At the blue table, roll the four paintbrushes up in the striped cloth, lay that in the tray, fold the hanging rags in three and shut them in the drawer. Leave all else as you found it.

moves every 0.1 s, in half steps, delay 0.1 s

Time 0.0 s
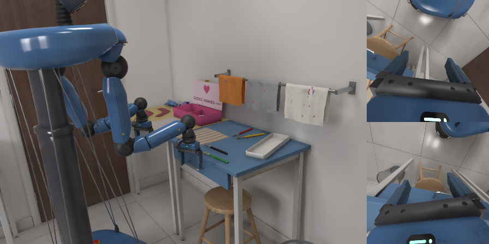C517 R498662596500600500417500555094e423620574 L433650659500600500416500555094e360616640

hold
R500494500 L500494500
R500482500e500482500 L500482500e500482500
R500466500e500464500 L500466500e500464500
R500454500e500456500 L500456500e500456500
R499448498e503458501 L499448498e503458501
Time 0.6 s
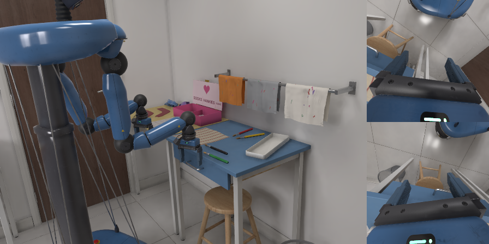C517 R498657596500600500417500555094e423617574 L433644659500600500416500555094e360612640

R500450500e503460501 L500450500e503458501
R500458500e500460500 L500458500e500460500
R500464500e500460500 L500462500e500460500
R500462500e500460500 L500462500e500460500
R498464501e497460499 L500464500e497460499
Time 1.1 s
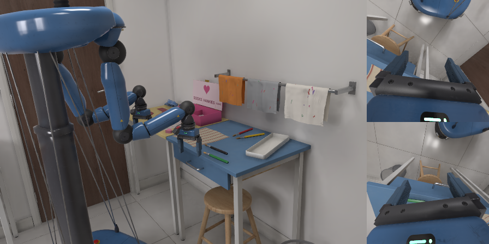C517 R498644596500600500417500555094e423605574 L433632659500600500416500555094e360601640

R500474500e497462499 L500474500e494464499
hold
hold
hold
hold
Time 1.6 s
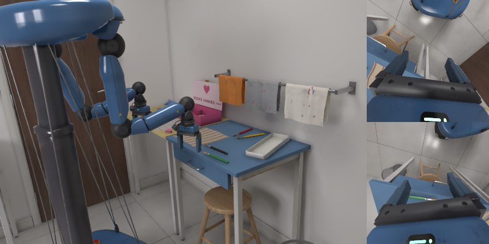C517 R498640596500600500417500555094e423598574 L433627659500600500416500555094e360594640

hold
hold
B503500497
B508499493
B513498488
B518497484
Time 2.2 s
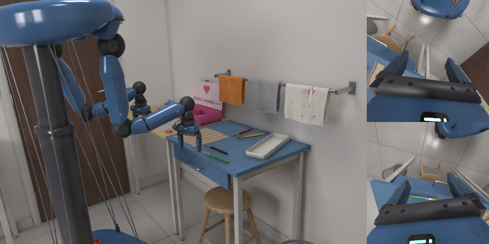C517 R499639595500600500417500556094e425598575 L435627660500600500417500556094e363594643

B522496479
R501500502 L501500502 B526495475
B529495472
B533494470
B535494467
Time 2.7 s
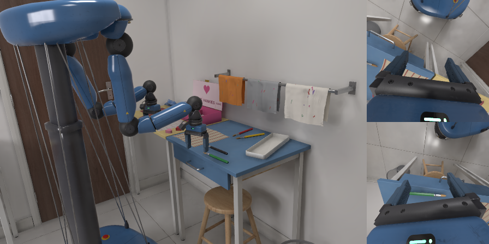C517 R509640594500600500423500564094e434598581 L452627663500600500423500563094e379594654

B537493465
B538493464
B539493463
B539493463
B538493464
